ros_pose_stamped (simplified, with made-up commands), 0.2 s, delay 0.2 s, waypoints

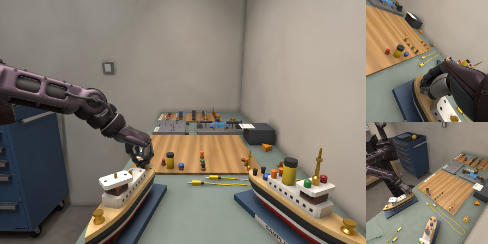R 238 -580 103, 8 -1 -100, 76 -64 7, 2, tips 12 31 104, 20 47 106, 5 43 104, -8 35 48, -18 35 44. Base. Camera -120 -993 357, 77 58 -26, 60 -80 -1
pose: {position: {x: 0.2376, y: -0.5797, z: 0.1028}, orientation: {x: 0.906, y: 0.422, z: 0.035, w: 0.021}}
gripper: {position: 0.0015}
thumb: {thumb_x: 0.0124, thumb_y: 0.0310, thumb_z: 0.1039}
index: {index_x: 0.0204, index_y: 0.0475, index_z: 0.1057}
middle: {middle_x: 0.0053, middle_y: 0.0428, middle_z: 0.1043}
ring: {ring_x: -0.0081, ring_y: 0.0352, ring_z: 0.0479}
little: {little_x: -0.0183, little_y: 0.0348, little_z: 0.0439}
base: {forward: 0.0000, left: 0.0000, turn_left: 0.000}

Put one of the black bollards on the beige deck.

pose: {position: {x: 0.2380, y: -0.5791, z: 0.0986}, orientation: {x: 0.906, y: 0.422, z: 0.030, w: 0.017}}
gripper: {position: 0.0000}
thumb: {thumb_x: 0.0139, thumb_y: 0.0375, thumb_z: 0.1020}
index: {index_x: 0.0189, index_y: 0.0412, index_z: 0.1040}
middle: {middle_x: 0.0052, middle_y: 0.0428, middle_z: 0.1038}
ring: {ring_x: -0.0082, ring_y: 0.0336, ring_z: 0.0495}
little: {little_x: -0.0178, little_y: 0.0339, little_z: 0.0439}
base: {forward: 0.0006, left: -0.0002, turn_left: 0.000}
